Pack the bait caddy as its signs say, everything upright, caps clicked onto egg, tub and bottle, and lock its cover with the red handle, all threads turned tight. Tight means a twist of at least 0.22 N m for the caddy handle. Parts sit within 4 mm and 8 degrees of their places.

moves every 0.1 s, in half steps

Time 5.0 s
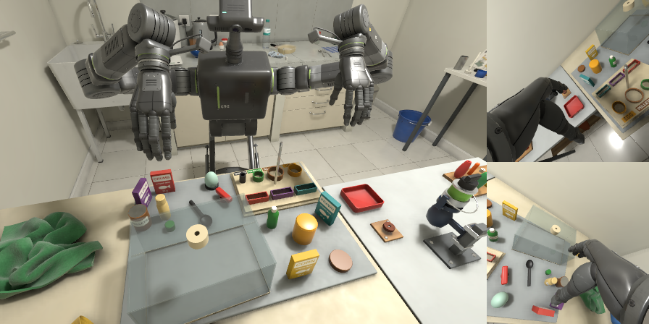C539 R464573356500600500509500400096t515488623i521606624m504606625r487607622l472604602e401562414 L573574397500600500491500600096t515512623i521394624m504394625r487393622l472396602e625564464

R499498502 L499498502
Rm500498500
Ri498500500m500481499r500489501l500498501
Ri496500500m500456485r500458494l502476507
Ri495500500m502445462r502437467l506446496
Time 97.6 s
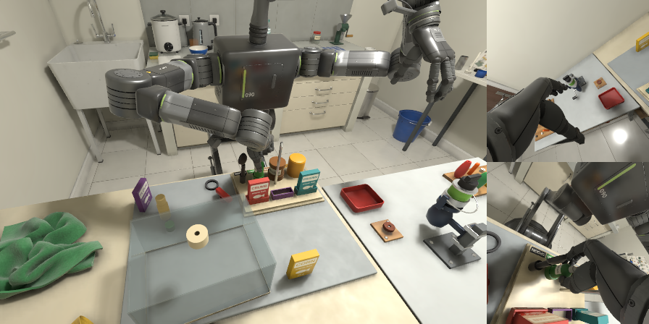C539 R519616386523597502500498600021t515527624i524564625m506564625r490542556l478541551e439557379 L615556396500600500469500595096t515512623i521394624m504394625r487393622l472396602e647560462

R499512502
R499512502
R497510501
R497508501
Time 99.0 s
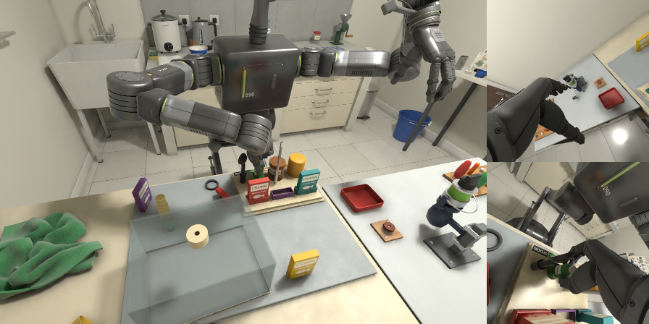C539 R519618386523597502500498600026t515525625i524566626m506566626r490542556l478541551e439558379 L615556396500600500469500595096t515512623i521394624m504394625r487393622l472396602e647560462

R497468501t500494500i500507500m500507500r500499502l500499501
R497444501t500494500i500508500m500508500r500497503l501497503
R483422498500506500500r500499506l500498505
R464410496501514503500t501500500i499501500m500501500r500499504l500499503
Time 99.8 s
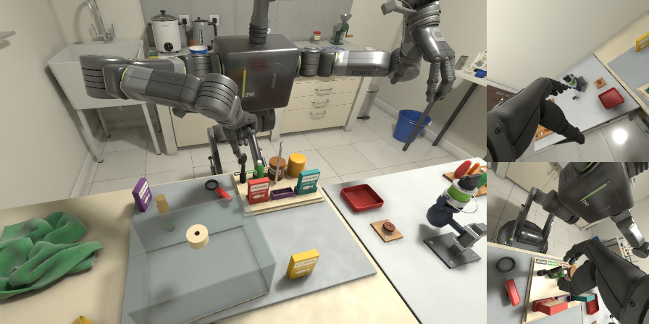C539 R502596379522598497523498597039t515520625i523574626m506574625r490540563l479539557e423551388 L615556396500600500469500595096t515512623i521394624m504394625r487393622l472396602e647560462

R408508438501534503500r500500502l500500502
R413518437501534503500r500500502
R417526434501536503500r500500502l500500502
R420532436500534504500
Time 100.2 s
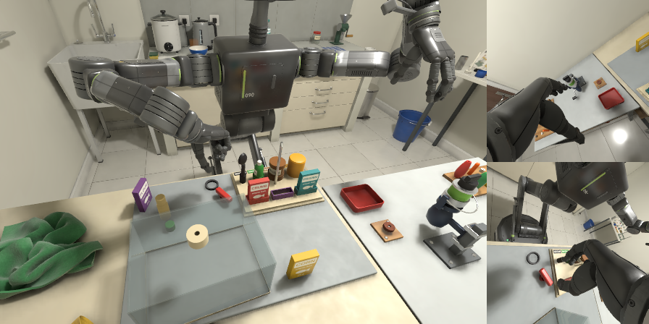C539 R484600366519598493545497589039t515520625i523574626m506574626r490540566l478539559e411554395 L615556396500600500469500595096t515512623i521394624m504394625r487393622l472396602e647560462

R423538435500536504500
R426542434498536504500
R430550434499536502500
R436554435499534502500e489516508
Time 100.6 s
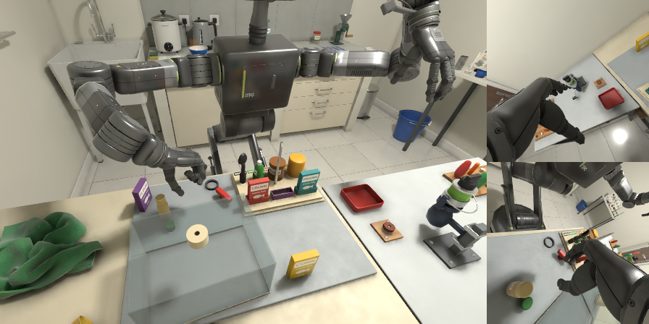C539 R470609353515598489566498576039t515520625i523574626m506574626r490540566l479539560e406559399 L615556396500600500469500595096t515512623i521394624m504394625r487393622l472396602e647560462

R441560439499534502500e494514504
R445560444498532504500e496516503
R455556455498528504500e498518499
R466544470499520502500e501512498
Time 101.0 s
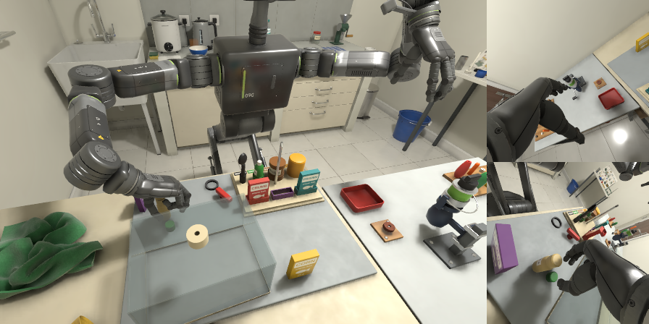C539 R459622342511598487580499560039t515520625i523574626m506574626r490540566l479539560e406562399 L615556396500600500469500595096t515512623i521394624m504394625r487393622l472396602e647560462

R481526484499512502500
R494506495
hold
hold
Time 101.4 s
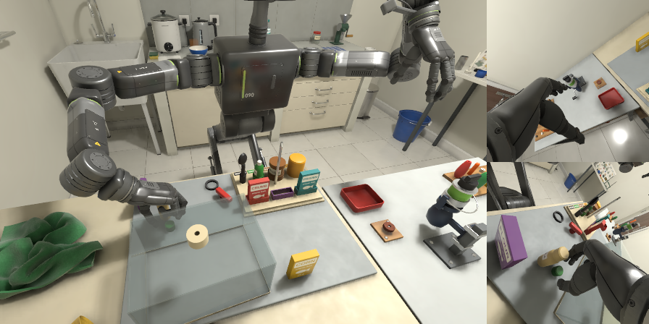C539 R457624341510599486582500557039t515520625i523574626m506574626r490540566l479539560e406563399 L615556396500600500469500595096t515512623i521394624m504394625r487393622l472396602e647560462

hold
hold
hold
R503496504
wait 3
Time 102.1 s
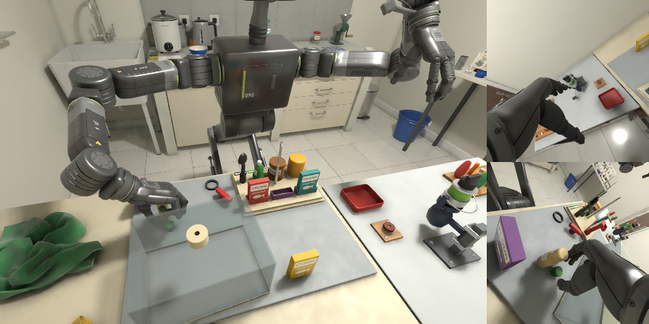C539 R458624341510598486582500558039t515520625i523574626m506574626r490540566l479539560e406563399 L615556396500600500469500595096t515512623i521394624m504394625r487393622l472396602e647560462

R502506501500508500500
R504514502500514500500
R503520504500516500500
R501522503500514500500t500501500i500499500m500499500
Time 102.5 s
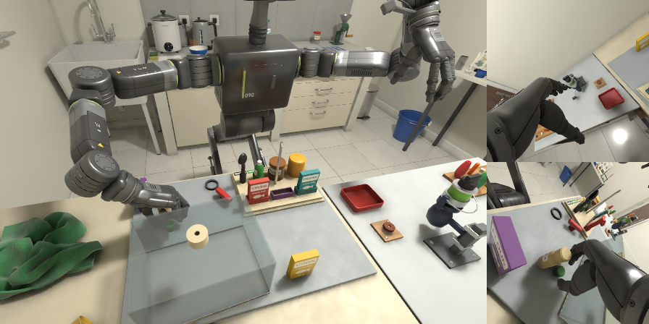C539 R458627341509599485586500551039t515520625i523574626m506574626r490540566l479539560e405564400 L615556396500600500469500595096t515512623i521394624m504394625r487393622l472396602e647560462

R501520503t500506499i500496499m500496499r500500499
R501518503t500503500i500497500m500497500r500501500
R501512503t500505500i500495500m500494500r500501500
R499506502i500496500m500495500r500500501
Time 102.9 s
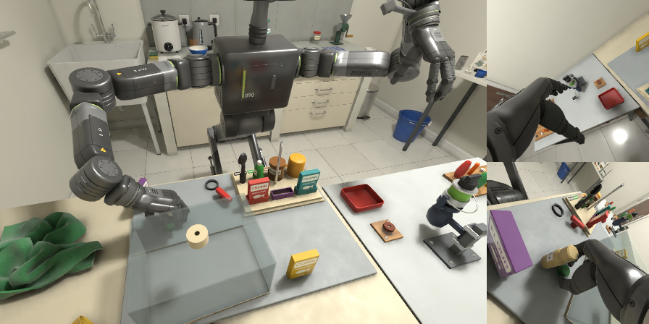C539 R458631341508599485587500548029t516524624i523569626m506569626r490541566l479539560e404565401 L615556396500600500469500595096t515512623i521394624m504394625r487393622l472396602e647560462

R500500500t499504500i500495500m500494500
Rt499504500i500495500m500494500
Rt500504500i500495500m500495500
R501498503t500504500i500495500m500494500r500500499
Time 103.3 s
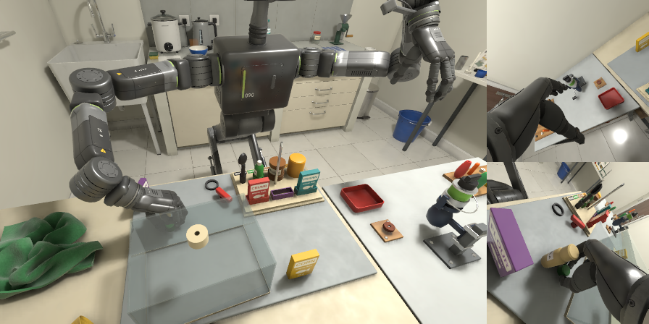C539 R458631341509599485587500549020t515528625i524564626m506562626r490540567l479539560e404565400 L615556396500600500469500595096t515512623i521394624m504394625r487393622l472396602e647560462

Rt500499500i500495500m500499500
Rt501506498i500498499m500497498
Rt501514496i499496498m500495497r500500497l500501498
Rt502522493i499493497m500491496l501500497
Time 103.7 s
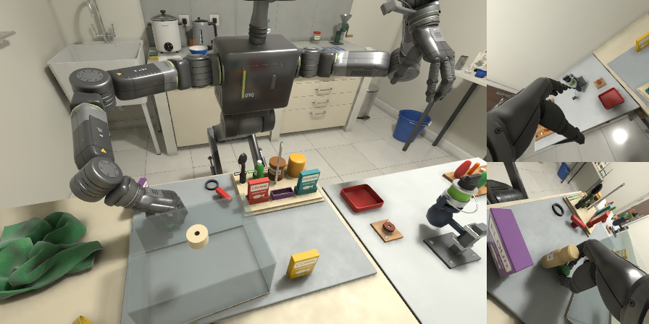C539 R458631341508599485587500549018t515529624i524563625m506561625r490540564l478539558e404565400 L615556396500600500469500595096t515512623i521394624m504394625r487393622l472396602e647560462

Ri499491497r500500497l501501497
R504482504m499490496r500500497l501501497
R513456511500496500500i498490497r500500497
R530432520498490499500r500500497l500500498
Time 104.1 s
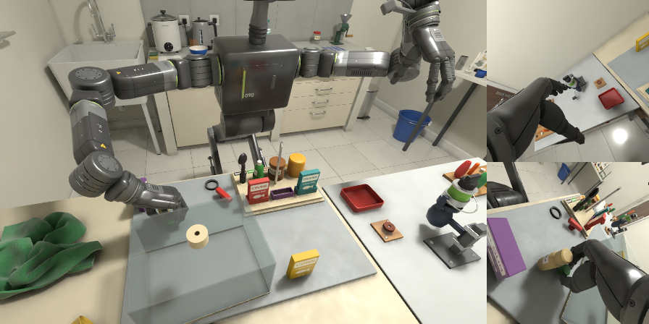C539 R460626342509599485587500550017t515530624i524562625m506561625r490540561l479540555e404564401 L615556396500600500469500595096t515512623i521394624m504394625r487393622l472396602e647560462

R550422529500486500500r500500497l500500498
R569424537500482500500
R581430543500478500500m500491496r500501497l500501498
R588442548500478500500e527468478
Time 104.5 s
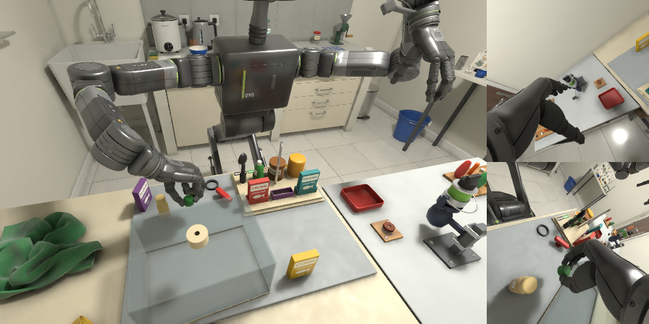C539 R474612349511598486579500561017t515530624i524562625m506561625r490541558l479541553e406560399 L615556396500600500469500595096t515512623i521394624m504394625r487393622l472396602e647560462

R589450551500478500500
R590454554501478498500r499501499l500501499
R590458556501478498500
R591460559500480500500
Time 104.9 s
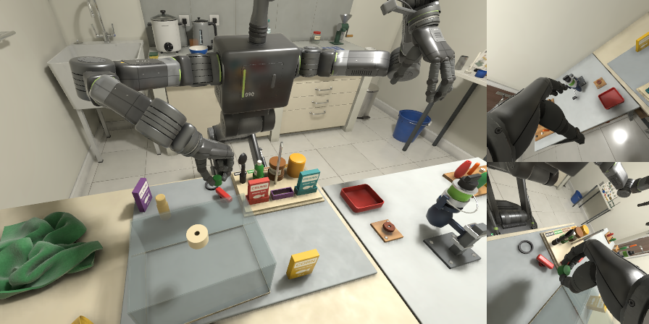C539 R492603359513598488569500572017t515530624i524562625m506561625r490542556l478542551e412555395 L615556396500600500469500595096t515512623i521394624m504394625r487393622l472396602e647560462

R590462561500480500500r500502499l500500499
R589466564501478498500
R584472569501478498500e554474473
R577486574500480500500e547476477
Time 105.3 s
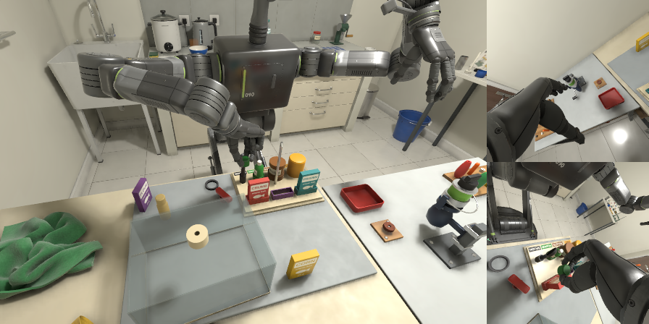C539 R509597372514598490558500581017t515530624i524562625m506561625r490543556l478542551e421550389 L615556396500600500469500595096t515512623i521394624m504394625r487393622l472396602e647560462

R566504582500482500500e541486480
R550522574501486498500e530498484
R532538561501490498500
R516534535501494498500
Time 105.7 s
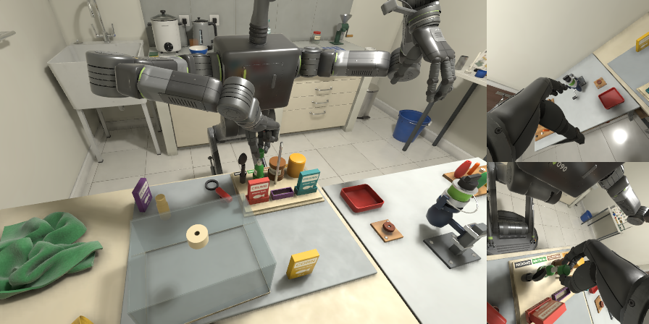C539 R519602385515599491550500586017t515530624i524562625m506561625r490543556l478542551e428548385 L615556396500600500469500595096t515512623i521394624m504394625r487393622l472396602e647560462

R505518516
R500504504
hold
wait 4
R496500500
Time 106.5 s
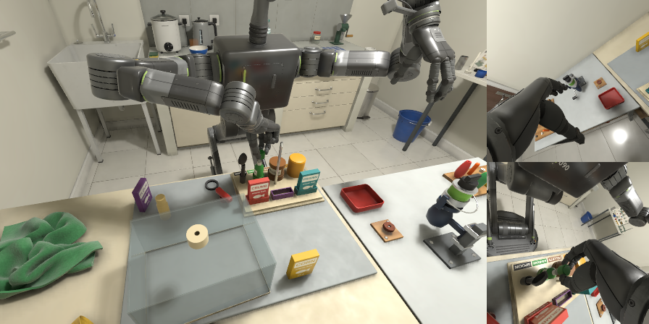C539 R519604386516598492550499587017t515530624i524562625m506561625r490543556l478542551e429549385 L615556396500600500469500595096t515512623i521394624m504394625r487393622l472396602e647560462

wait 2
R499498502
hold
Rt502523492i498488496m500489495
R499502502t503533486i497483493m499485492
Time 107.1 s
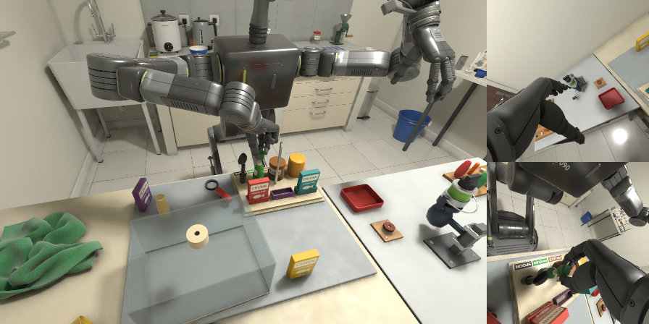C539 R519604386516598492550499587017t515530624i524562625m506561625r490543556l478542551e428550385 L615556396500600500469500595096t515512623i521394624m504394625r487393622l472396602e647560462

R499508502497500501500t504534485i497482493m499484492
R497510501t504535485i497482493m499483492
R497510501
R500510500
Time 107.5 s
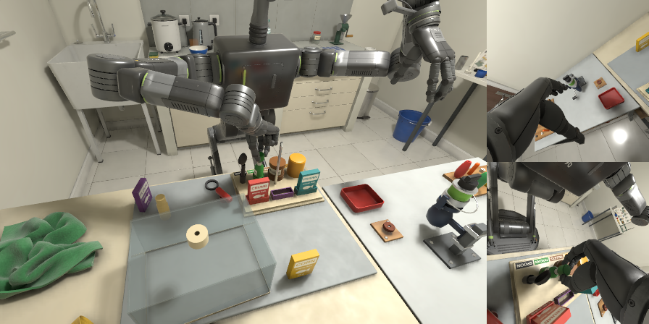C539 R519606386515598491550500587016t515530624i523562625m506560625r490543556l478542551e428550385 L615556396500600500469500595096t515512623i521394624m504394625r487393622l472396602e647560462

R499512502
R499510502
R497510501
R497510501
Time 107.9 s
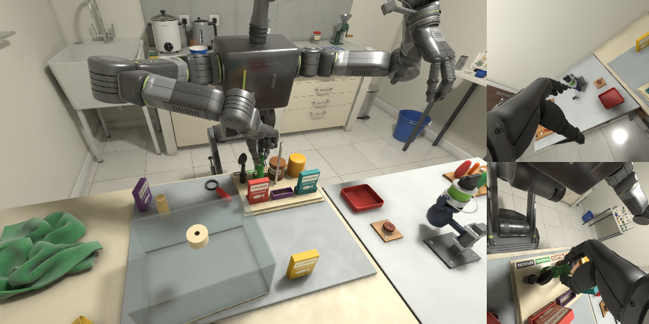C539 R519609386515598491550500587016t515530624i523562625m506560625r490543556l478542551e429551385 L615556396500600500469500595096t515512623i521394624m504394625r487393622l472396602e647560462

R499512502
R499512502
R499512502
R499510502
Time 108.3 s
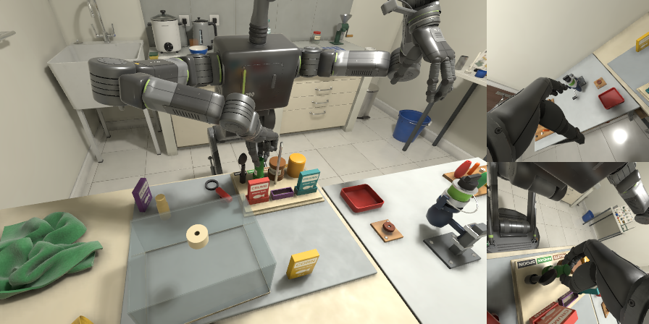C539 R519611386515598491550500587016t515530624i523562625m506560625r490543556l478542551e429552384 L615556396500600500469500595096t515512623i521394624m504394625r487393622l472396602e647560462

R499514502
R497518501
hold
R498514499
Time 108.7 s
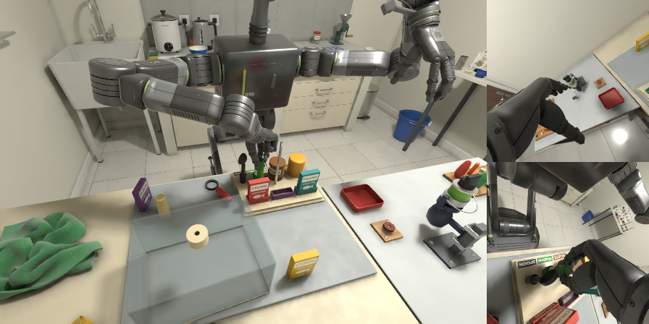C539 R519612386516598491550500587015t514530624i523561625m506560625r490543556l478542551e429553384 L615556396500600500469500595096t515512623i521394624m504394625r487393622l472396602e647560462

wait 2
R497506501
R497498501t504527490i498487496m500487495
R498498499t501510498i499496499m500495499
R500498500t500499500i500501500m500500499
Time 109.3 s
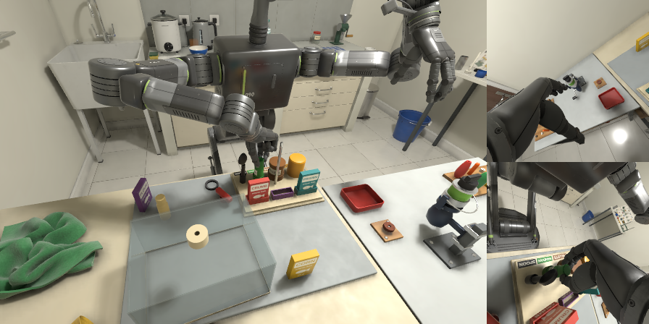C539 R519611386515598491550500587016t515530624i524562625m506561625r490543556l478542551e429553384 L615556396500600500469500595096t515512623i521394624m504394625r487393622l472396602e647560462

R499498502m499501499
Rt500499499i500501499m500502499
R497496501t500499500i500502500m500502500
R499494502t500495500i500506500m500506500r500499501l500499501
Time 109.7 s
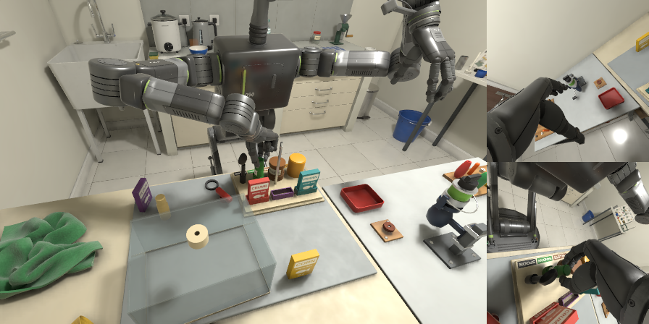C539 R519611386515598491550500587021t514527624i524564625m506563625r490543556l478542551e429552384 L615556396500600500469500595096t515512623i521394624m504394625r487393622l472396602e647560462

R499494502t500492500i500511500m500511500r500499502
R499492502t501494500i500508500m500509500r500498506l501498505
R497478501i500504500r500499504l501499504
R492458498500502500500t501503500i500498500m500497500r500498508l501499507
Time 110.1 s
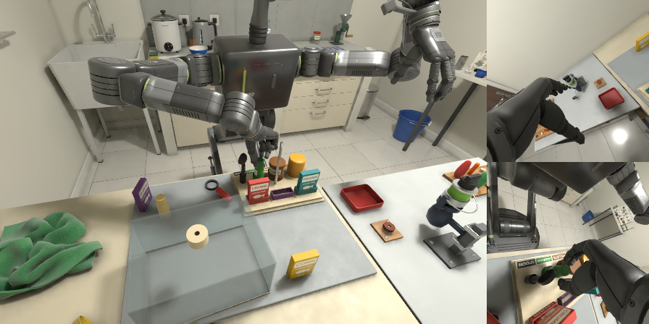C539 R519609386515598491550500587037t515521624i524573625m506573625r490541560l478540555e429552384 L615556396500600500469500595096t515512623i521394624m504394625r487393622l472396602e647560462

R470434488496512498500t500504500i500496500
R446422478495522497500
R421432474491530496500t500509499m500498500r500500501
R407458476492534494500t500501500m500500501e404502571
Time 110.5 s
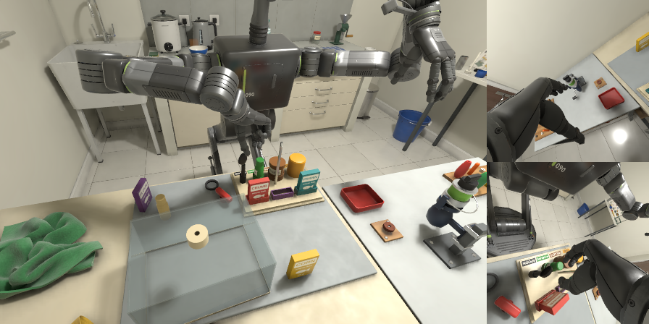C539 R510596382515598486560502580029t515525624i524570625m506569625r490540566l479539559e418548392 L615556396500600500469500595096t515512623i521394624m504394625r487393622l472396602e647560462

R396480475490538493500t501507499i500497500m500497500r500500499e399522582
R394490474491540496500t500496500i500500501m500501500r500500501
R394498476491540496500t500497501
R395500477489538495500i500501500
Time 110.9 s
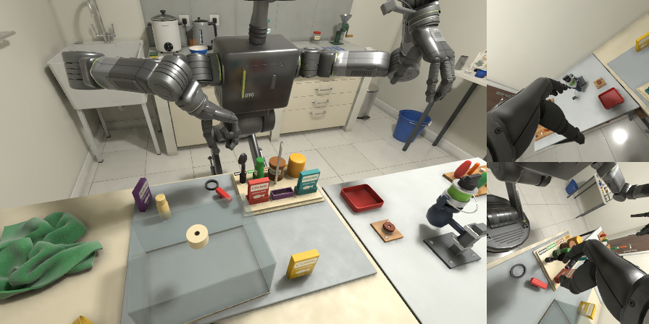C539 R489593376514596475580504560027t515526624i524569626m506569625r490540566l479539559e399555408 L615556396500600500469500595096t515512623i521394624m504394625r487393622l472396602e647560462

R394506476489538495500
R395510477490538497500r500500499
R396514475490540497500
R399520474489540495500
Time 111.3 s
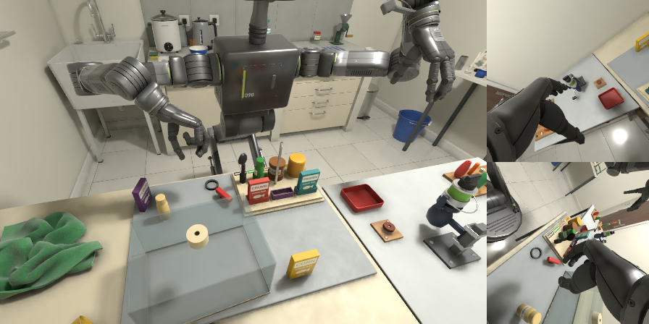C539 R468595371510593465593504537030t515525625i524569625m506570625r490540566l479539559e388567426 L615556396500600500469500595096t515512623i521394624m504394625r487393622l472396602e647560462

R400528472489538495500
R401536471489538495500e482554581
R404540472490538497500e488550572
R411542473491538496500e494544566
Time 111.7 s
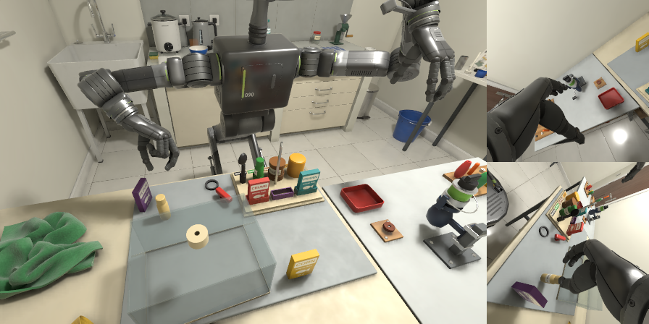C539 R448602365503590457599502511030t515525625i524569625m506570625r490540566l479539559e384578442 L615556396500600500469500595096t515512623i521394624m504394625r487393622l472396602e647560462

R424540478493532496500e496534556
R441534484493524496500e500524540
R469520491496514500500
R487508498
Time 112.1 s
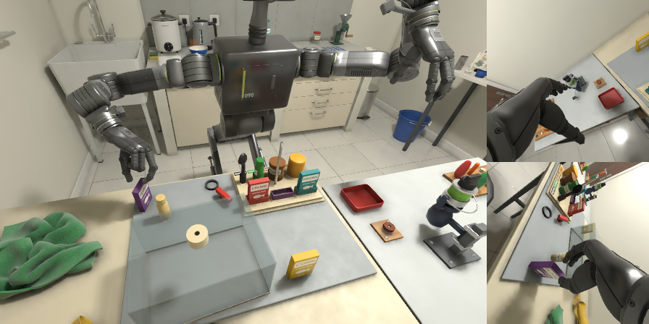C539 R435610362497588453600500493030t515525625i524569625m506570625r490540566l479539559e384583451 L615556396500600500469500595096t515512623i521394624m504394625r487393622l472396602e647561462

hold
hold
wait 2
R503498499 L502500501
R504498500
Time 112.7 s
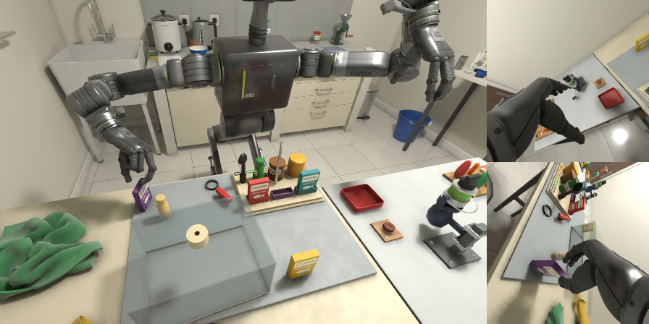C539 R435609361497588453600500493030t515525625i524569625m506570625r490540566l479539559e384583451 L615556396500600500469500595096t515512623i521394624m504394625r487393622l472396602e647560462

R504498500
hold
hold
hold
R502506501
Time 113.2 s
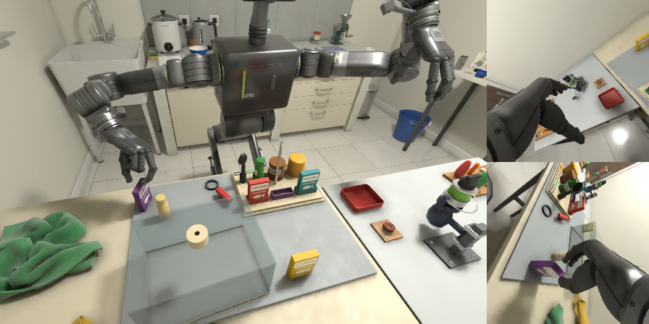C539 R435609361497588453600500493030t515525625i524569625m506570625r490540566l479539559e384583451 L615556396500600500469500595096t515512623i521394624m504394625r487393622l472396602e647560462

R502516501
R502526501
R500530500t500502499i500498500m500498500
R500526500t500506499i500499500
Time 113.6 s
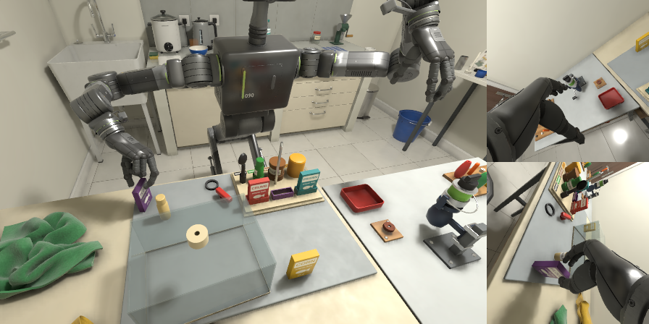C539 R436614361497588453600500493029t515525625i524569625m506569625r490540566l479539559e384583452 L615556396500600500469500595096t515512623i521394624m504394625r487393622l472396602e647560462

R500522500t500503500
R502516501t500504500i500496500m500496500
R502510501t500503500m500496500
Rt500504500i500496500m500496500e502508501
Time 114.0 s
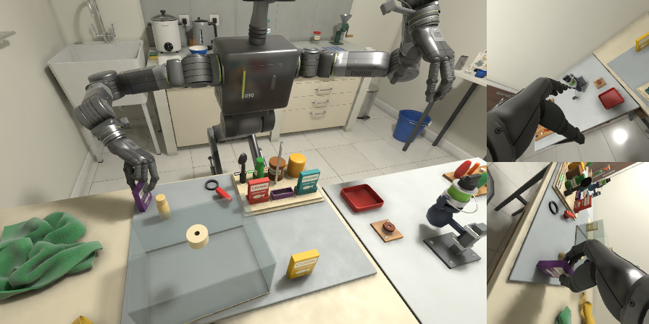C539 R435618361497588453600500493020t515530624i524565625m506565625r490540566l479539559e384583452 L615556396500600500469500595096t515512623i521394624m504394625r487393622l472396602e647560462

Rt500503500i500496500m500496500
Rt500503500i500496500m501496500
Rt500504500i500496500m501496500
Rt500499500m500495500
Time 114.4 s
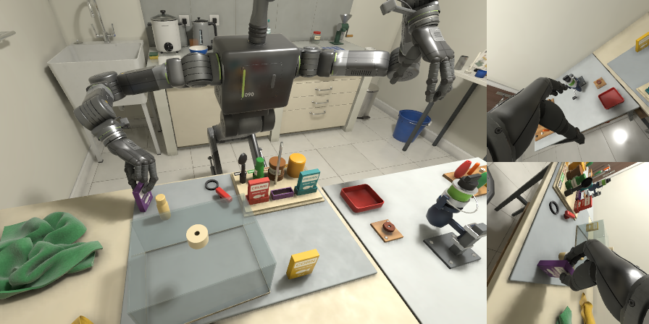C539 R436618361497588453600500493014t515532625i524561625m507561625r490540566l479539559e384584452 L615556396500600500469500595096t515512623i521394624m504394625r487393622l472396602e647560462

Rt500505498m500498499
Rt501512496i499496498m499496498r500500497l500500498
Rt502519494i499494498m499495497
Rt501517495m499494497r500500497l501500497
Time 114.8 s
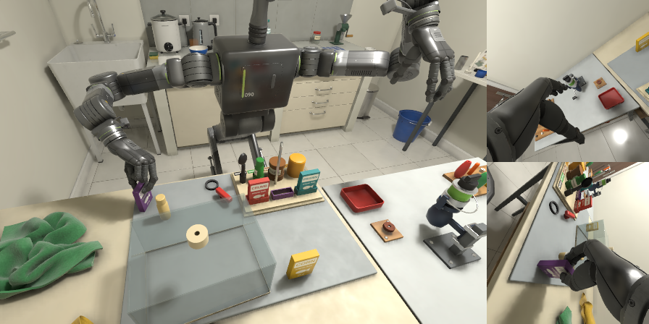C539 R436618361497588453600500493011t515534624i524561625m506560625r490540564l479540558e384584452 L615556396500600500469500595096t515512623i521394624m504394625r487393622l472396602e647560462

R503484504500492500500i499492498m500493497r500500497
R506456505497478501500i499491497m500492496r500500497l501501498
R510438507497462501500r500500497l500500498
R512440508496450503500r500500497l500500498
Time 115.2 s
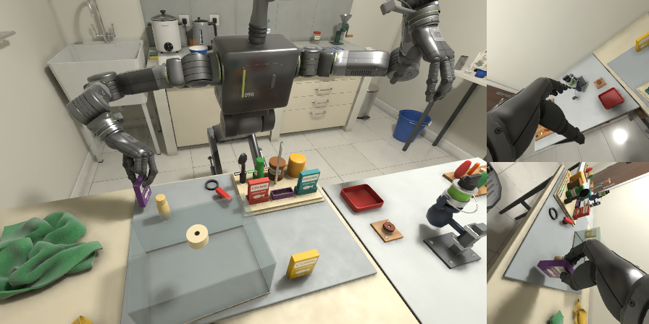C539 R437611362503588452600500506011t515535624i524560625m506560625r490540560l479540555e384583450 L615556396500600500469500595096t515512623i521394624m504394625r487393622l472396602e647560462

R513452509498446504500
R515456510496442503500r500501498l500501498e504478451
R519460512496442503500e506474447
R521462512496442503500e509474451
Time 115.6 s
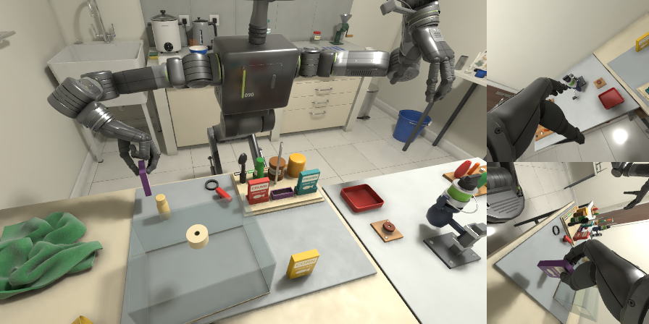C539 R440603364519587454590503544011t515535624i524560625m506560625r491540558l479541553e384578441 L615556396500600500469500595096t515512623i521394624m504394625r487393622l472396602e647560462

R523466512496442503500m500493497r499501499l500501498
R524468510497442501500
R530476508497442501500
R538476505496442500500r500501499
